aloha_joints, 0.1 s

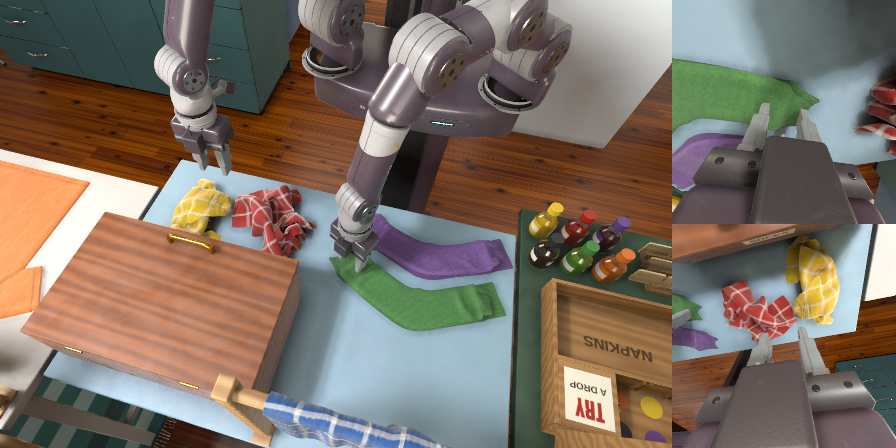R joints 31 18 19 116 0 27 -30, 343 -358 1023, 0 0 -100, -1 -100 0, 39. L joints -37 52 29 83 -1 16 11, 377 -54 835, 1 0 -100, -46 -89 0, 41. Torso joints 795. Base. Camera 816 18 1657, -53 -13 -84, -26 96 1
[-0.653, 0.901, 0.503, 1.452, -0.011, 0.279, 0.191, 0.43, 0.537, 0.323, 0.332, 2.019, -0.005, 0.467, -0.519, 0.42, 0.795, 0.000, 0.000, 0.000]

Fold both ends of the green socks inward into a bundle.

[-0.647, 0.946, 0.511, 1.422, -0.024, 0.250, 0.209, 0.43, 0.538, 0.323, 0.332, 2.019, -0.004, 0.466, -0.521, 0.42, 0.795, 0.000, 0.000, 0.000]
